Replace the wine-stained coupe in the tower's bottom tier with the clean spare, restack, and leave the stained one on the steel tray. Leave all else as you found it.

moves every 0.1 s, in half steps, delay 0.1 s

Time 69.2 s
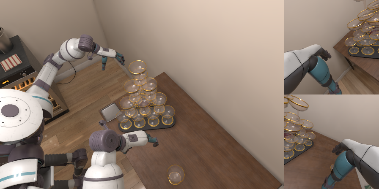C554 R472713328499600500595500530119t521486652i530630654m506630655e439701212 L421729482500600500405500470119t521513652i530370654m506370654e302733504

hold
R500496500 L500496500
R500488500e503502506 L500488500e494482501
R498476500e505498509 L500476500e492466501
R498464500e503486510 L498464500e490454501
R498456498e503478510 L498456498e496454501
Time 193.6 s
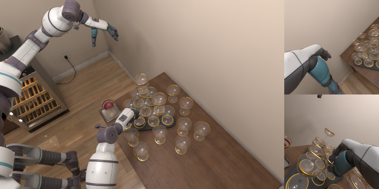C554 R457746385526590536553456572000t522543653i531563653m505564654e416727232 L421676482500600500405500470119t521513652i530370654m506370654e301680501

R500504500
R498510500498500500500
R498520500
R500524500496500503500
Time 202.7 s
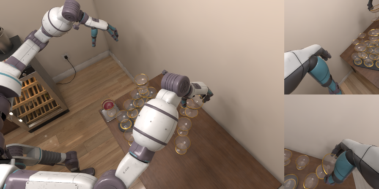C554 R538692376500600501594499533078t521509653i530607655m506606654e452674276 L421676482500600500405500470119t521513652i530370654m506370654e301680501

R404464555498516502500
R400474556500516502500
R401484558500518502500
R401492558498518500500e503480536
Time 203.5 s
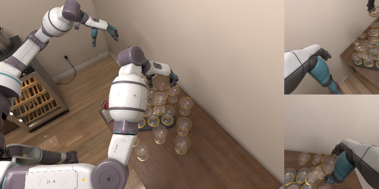C554 R499682398501600501600499510078t522509653i530607655m506606654e454664286 L421676482500600500405500470119t521513652i530370654m506370654e302680501

R400518556500514502500e498426543
R402530555498514502500e494420547
R410542552500514502500e491428552
R418560547500512502500e489448554
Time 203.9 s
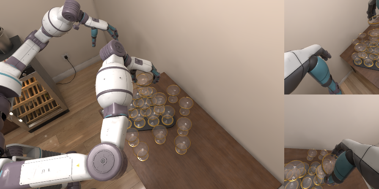C554 R478686409501600501600499499078t522509653i530607655m506606654e453649294 L421676482500600500405500470119t521513652i530370654m506370654e301680501

R432580537500512502500e490478550
R449590529500510502500e494512543
R468600518
R483598510
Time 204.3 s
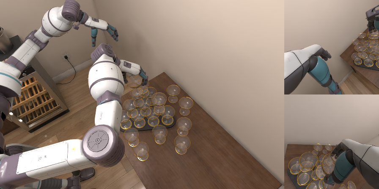C554 R464701417501600501599500490078t522509653i530607655m506606654e451644304 L421676482500600500405500470119t521513652i530370654m506370654e301680501

R492574503500500500500
R496546501
R498520500
R500506500
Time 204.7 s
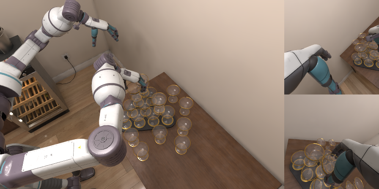C554 R462717419500600501599500489078t522509653i530607655m506606654e451652307 L422676482500600500405500470119t521513652i530370654m506370654e301680501

hold
hold
hold
R498504500
R498510498
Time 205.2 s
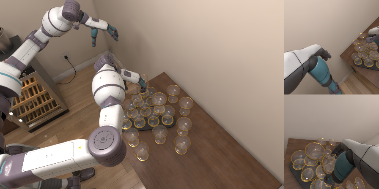C554 R462717419500600501599500489078t522509653i530607655m506606654e451653307 L421676482500600500405500470119t521513652i530370654m506370654e301680501

R498520498498502500500
R500524500
R498522502
R500516500
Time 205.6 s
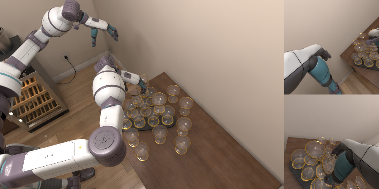C554 R461721419500600500599500488078t522509653i530607655m506606654e451654307 L421676482500600500405500470119t521513652i530370654m506370654e301680501

R500508500
hold
hold
hold
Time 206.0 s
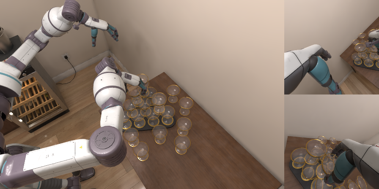C554 R461723419500600500599500488078t522509653i530607655m506606654e451656308 L421676482500600500405500470119t521513652i530370654m506370654e301680501

R500500500500498500500t501509500i499493500m501497500
Rt500503500i500498500m500499500
Rt500499500i500501500m500501500
hold
Ri500501500m500501500
R500498500t500499500i500501500m500501500
R500486500t500497500i500503500m500503500
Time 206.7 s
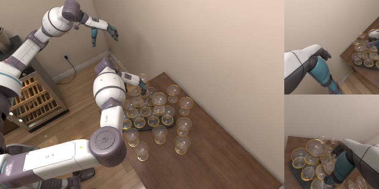C554 R461723419500600500599500489081t522507653i530609655m506608654e451655307 L421676482500600500405500470119t521513652i530370654m506370654e301680501

R502468500t500493500i500507500m500507500
R512442498500498500500t500491500i500509500m500510500
R528430496500496500500t500490500i500510500m500511500
R564442494500494500500t500493500i499507500m500509500
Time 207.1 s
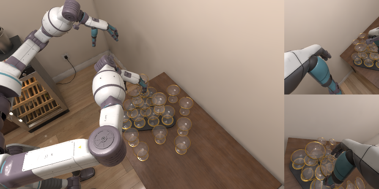C554 R462717419500600500599500490095t522500653i530616655m506615655e451652307 L421676482500600500405500470119t521513652i530370654m506370654e301680501

R595472489500492500500m500505500
R614494489500490500500
R616498489500488500500
R616498489502486500500
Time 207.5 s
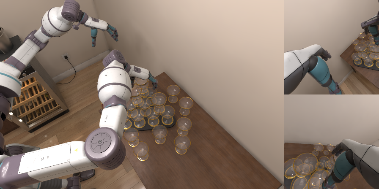C554 R478709417500600500600500495110t522493653i529623655m506623655e452648302 L421676482500600500405500470119t521513652i530370654m506370654e301680501

R616500489502486500500
R616500489502486498500
R616500489502486498500
R616502489502486498500
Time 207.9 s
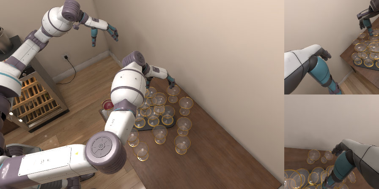C554 R499709415499600499600501504110t522493653i529623655m506623655e452648299 L421676482500600500405500470119t521513652i530370654m506370654e301680501

R616504489502486498500
R614508489502488498500
R610516489502490498500
R592546492502490498500
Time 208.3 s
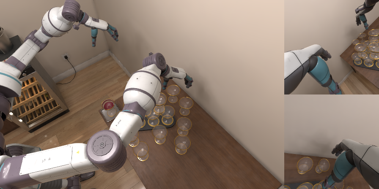C554 R525709413499600499599501514110t522493653i529623655m506623655e452650302 L421676482500600500405500470119t521513652i530370654m506370654e301680501

R570576495502492498500
R536604499
R514612500
R500614502
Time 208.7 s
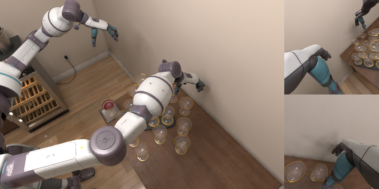C554 R539722411499600500598501519110t522493653i529623655m506623655e451658309 L421676482500600500405500470119t521513652i530370654m506370654e301680501

R500604500
R498578500
R500550500
R500522500
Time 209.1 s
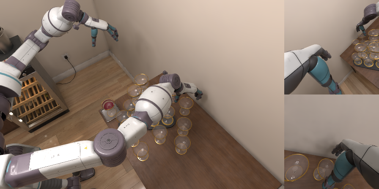C554 R539743412499600500598501519110t522493653i529623655m506623655e450669311 L421676482500600500405500470119t521513652i530370654m506370654e301680501

hold
R498500500
hold
hold
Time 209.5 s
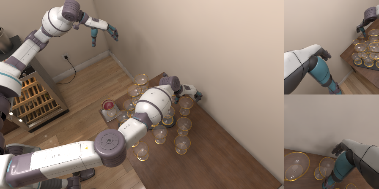C554 R540745412500600500598500519110t522493653i529623655m506623655e449670311 L421676482500600500405500470119t521513652i530370654m506370654e301680501

R500508500
R500516500
R500532500
R500538500
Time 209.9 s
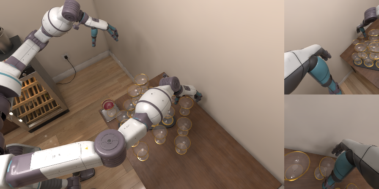C554 R539746411500600500598500519110t522493653i529623655m506623655e449671311 L421676482500600500405500470119t521513652i530370654m506370654e301680501

R500536500
R502524500
R500512500
hold
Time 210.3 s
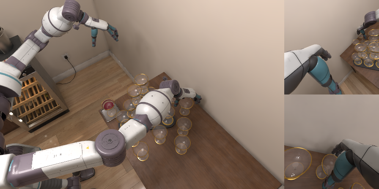C554 R540754412500600500598500519110t522493653i529623655m506623655e448675313 L421676482500600500405500470119t521513652i530370654m506370654e301680501

R500500498
hold
hold
Rt500504500i500497500m500497500
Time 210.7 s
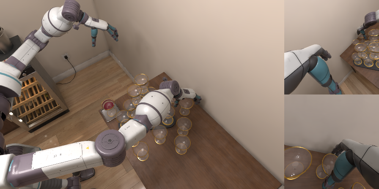C554 R539754411500600500598500519110t522493653i529623655m506623655e448675313 L421676482500600500405500470119t521513652i530370654m506370654e301680501

Rt500507500i500494500m500493500
Rt500510500i500491500m500490500
Rt500510500i500490500m500490500
Rt500510500i500490500m500490500
Rt500511500i500490500m500489500
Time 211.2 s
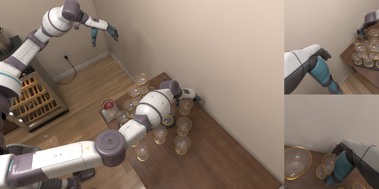C554 R539754411500600500598500519089t522503653i529613655m506613655e448675313 L421676482500600500405500470119t521513652i530370654m506370654e301680501

Rt500510500i500501500m500489500
Rt500502500i500499500m500501500
Rt500507500i500496500m500501499
Rt499510500i500492500m500499499
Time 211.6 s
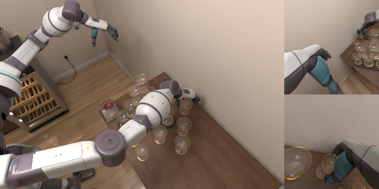C554 R539754411500600500598500519080t522508653i529609655m506607655e448675313 L421676482500600500405500470119t521513652i530370654m506370654e301680501

Rt500510500
Rt500512500i500491500m500495500
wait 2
R500484500
R500466500
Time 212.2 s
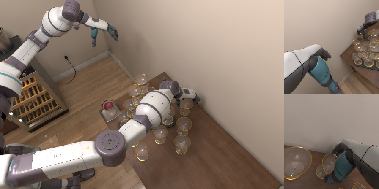C554 R540754411500600500598500519078t521509653i530608655m506607655e448675313 L421676482500600500405500470119t521513652i530370654m506370654e301680501

R500432500e508472483
R496408501
R492388499
R490380497
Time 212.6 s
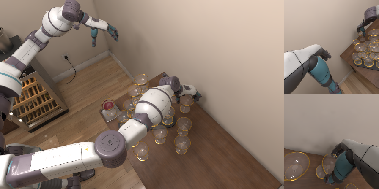C554 R539743411500600500598500519078t521509653i530608655m506607655e450670310 L421676482500600500405500470119t521513652i530370654m506370654e301680501

R486382498500502500500
R479384497500504500500
R471384496500506502500
R463386495500508502500
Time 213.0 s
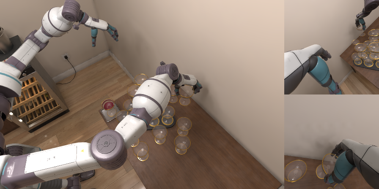C554 R537719411501600501598499518078t521509653i530608655m506607655e452657305 L421676482500600500405500470119t521513652i530370654m506370654e301680501

R451392494500508502500
R438400490498510502500
R424410488498510502500
R414420487498510502500
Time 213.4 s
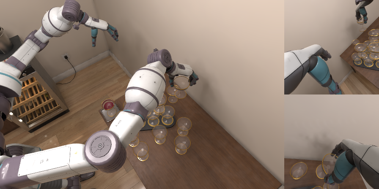C554 R527697410500600501599499512078t521509653i530608655m506607655e452645299 L421676482500600500405500470119t521513652i530370654m506370654e301680501

R403436487498510502500
R395450486498510502500
R387470483498510502500
R385484483498510502500t502512500
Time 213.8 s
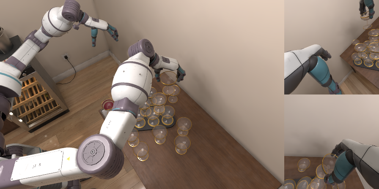C554 R509684407501600501600499505078t521509653i530608655m506607655e452636292 L421676482500600500405500470119t521513652i530370654m506370654e301680501

R383496483498510502500
R383498483499510504500
R381500484499510504500
R381502484499510504500
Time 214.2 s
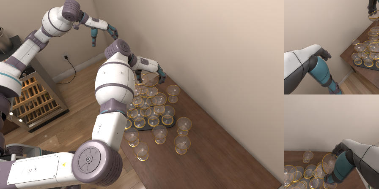C554 R485681403501600501600499498078t523509653i530608655m506607655e452633286 L421676482500600500405500470119t521513652i530370654m506370654e301680501

R381506484498508502500e495476505
R385512485498508502500e487442506
R399540487498506502500e485442512
R420570490497506504500e494480519
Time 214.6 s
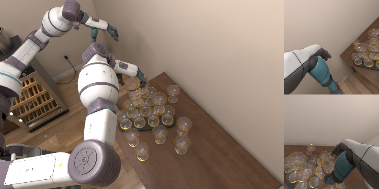C554 R462682399501600502600499492078t523509653i530608655m506607655e450627286 L421676482500600500405500470119t521513652i530370654m506370654e301680501

R455600494e507530519
R486612498498502502500t499512500
R500616500
R500608500
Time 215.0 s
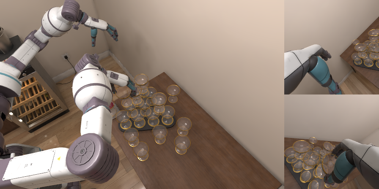C554 R451699398500600500599500489078t523509653i530608655m506607655e451629289 L421676482500600500405500470119t521513652i530370654m506370654e301680501

R500578500
R498548500
R498522500
hold
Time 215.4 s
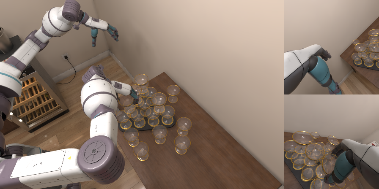C554 R451716398500600500599500489078t522509653i530608655m506607655e452638291 L421676482500600500405500470119t521513652i530370654m506370654e301680501

R502500500
hold
hold
R500504500
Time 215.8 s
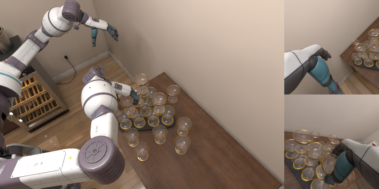C554 R451718398500600500599500489078t522509653i530608655m506607655e452639291 L421676482500600500405500470119t521513652i530370654m506370654e301680501

R502510498
R502518498498500502500
R502524498
R500522500
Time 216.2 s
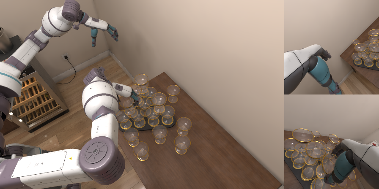C554 R451720398499600500599501489078t522509653i530608655m506607655e453640291 L421676482500600500405500470119t521513652i530370654m506370654e301680501

R500516500
hold
hold
hold
hold
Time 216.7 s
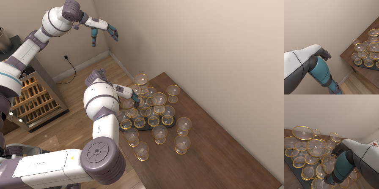C554 R451723398499600500599501489078t522509653i530608655m506607655e453642291 L421676482500600500405500470119t521513652i530370654m506370654e301680501

R500502500t501509500i499494500m501497500
R500502500500498500500t500503500i500498500m500499500
Rt500499500i500501500m500501500
R500500500
Ri500501500m500501500
R500498500t500499500i500501500m500501500
R500484500t500497500i500503500m500503500
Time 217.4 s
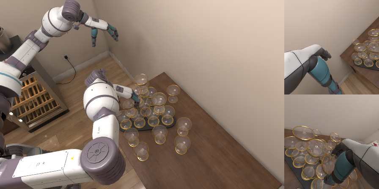C554 R451723398499600500599501490081t522507653i530609655m506608655e453642291 L421676482500600500405500470119t521513652i530370654m506370654e301680501

R501468496t500493500i500506500m500507500
R504444483500496500500t500490500i500509500m500510500
R509436462500492500500t500490500i500510500m500511500
R519458433500484500500t500493500i500507500m500508500
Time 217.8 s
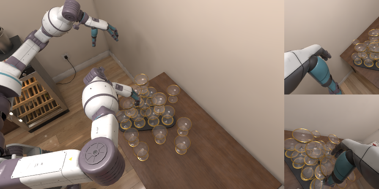C554 R451719397499600500600501490091t522502653i530614655m506613655e452639289 L421676482500600500405500470119t521513652i530370654m506370654e301680501

R528498404500478500500
R531524387500472500500
R533526387500470500500
R532526389500468500500e468512349
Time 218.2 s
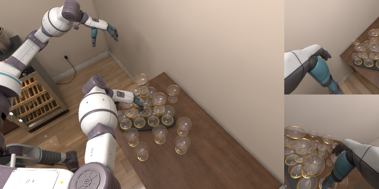C554 R456714380500600500600500505110t522493653i530623655m506623655e451636266 L421676482500600500405500470119t521513652i530370654m506370654e301680501

R530528391500468500500
R530534391502468502500
R528546395502468502500
R528562406502470500500
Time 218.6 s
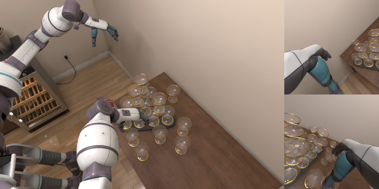C554 R463719358500600500596500528110t522493653i530623655m506623655e443640236 L421676482500600500405500470119t521513652i530370654m506370654e301680501

R524578420500474500500e451538406
R516592441500480500500e466540440
R511592464500486500500e482540468
R506578483e494538487
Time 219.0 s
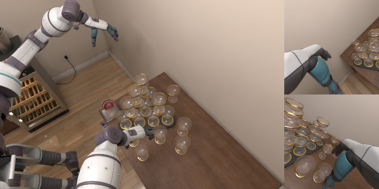C554 R467734341500600500589500545110t522493653i530623655m506623655e434648217 L421676481500600500405500470119t521513652i530370654m506370654e301679501

R503550494e500524498
R502522500
hold
R500500500
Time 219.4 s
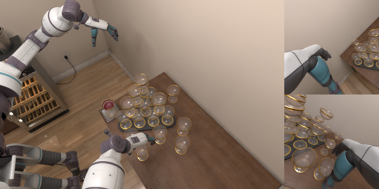C554 R468746339500600500588500548110t522493653i530623655m506623655e433654216 L421676482500600500405500470119t521513652i530370654m506370654e301680501

hold
hold
R500508500
R500516498
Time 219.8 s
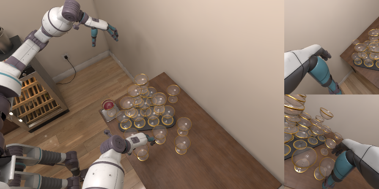C554 R468746339500600500588500548110t522493653i530623655m506623655e433654215 L421676482500600500405500470119t521513652i530370654m506370654e301680501

R500530498
R502536498
R500534498
R502522500
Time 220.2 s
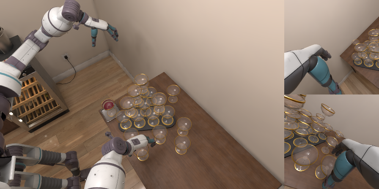C554 R468752338500600500588500548110t522493653i530623655m506623655e433657216 L421676482500600500405500470119t521513652i530370654m506370654e301680501

R500512500
hold
hold
hold
Rt500503500i500497500m500497500
